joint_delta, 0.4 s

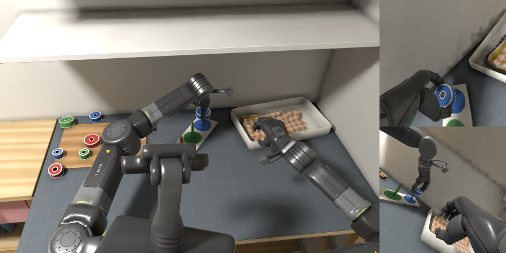R joints 100 67 -71 116 -125 33 -142, 626 -198 107, 54 30 -79, 69 38 61, 30, tips 15 24 124, 21 69 125, 4 69 125, -13 70 122, -28 72 109. L joints 115 3 -77 49 57 -81 52, 750 17 76, 0 0 -100, -99 -12 0, 51, tips 15 -13 124, 24 -78 126, 6 -78 125, -10 -43 56, -22 -42 51. Torso joints 98. Base. Camera -198 -105 855, 73 14 -67, 19 -98 1

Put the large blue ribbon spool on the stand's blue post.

R500500500500500500500499t500500500i500501500m500500500r500500500l500500500 L488504497511493506509485t501482497i499508499m500509498r500500500l501501501 B500500500
